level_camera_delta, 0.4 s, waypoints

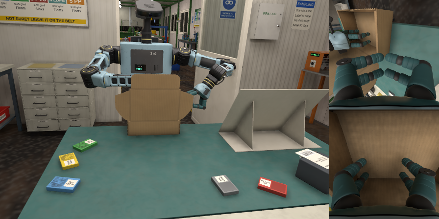R -72 456 1040, 0 100 -5, 99 0 15, 74, tips 18 -45 131, 19 45 131, -19 45 131, -19 -45 131. L 141 370 1085, -59 77 -23, 77 63 13, 1, tips 19 9 109, 19 -8 109, -19 -8 108, -19 9 109. Base. Camera 1347, 1 34 94, 100 -4 0

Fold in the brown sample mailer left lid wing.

R500528494499500500499i500500500m500500500r500501500 L520488451488496541501t500500500i500499501m500499500r500501500 B500500500
